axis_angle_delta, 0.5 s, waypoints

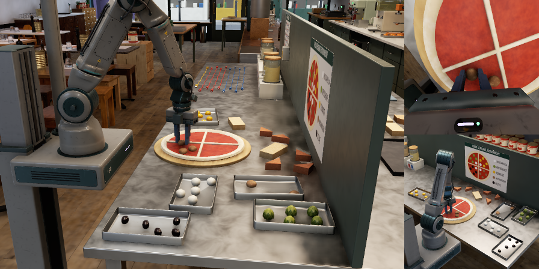R 367 188 40, 0 0 -100, 96 -28 0, 29. Base. Camera 607 -1195 564, -11 94 -34, 99 12 0

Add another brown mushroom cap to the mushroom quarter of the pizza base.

position: 0.1 0.0 -0.5; rotation: -0.20 -0.50 -0.84 0.3; gripper: 2.6
base: 0.0 0.0 0.0
